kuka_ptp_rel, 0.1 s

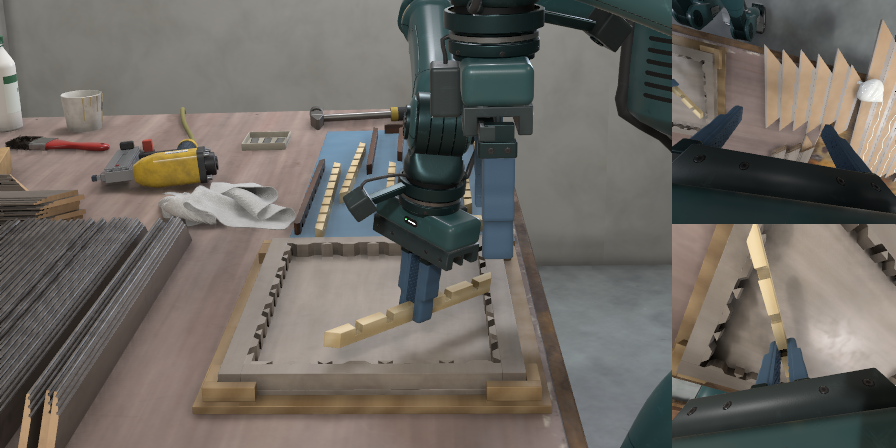R joints 99 -9 -112 87 -86 74 50, 389 91 61, 13 -12 -98, 69 -70 18, 11. L joints 1 96 22 114 106 -108 28, 328 420 266, 0 -1 -100, 1 100 -1, 110. Torso joints 365. Base. Camera 380 1216 516, 8 -95 -30, -100 -7 -4

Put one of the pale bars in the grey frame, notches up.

R: PTP_REL {A1 -0.54, A2 -0.16, A3 -0.47, A4 -0.30, A5 -0.41, A6 -0.41, A7 0.04}
R: GRIP(0.5)
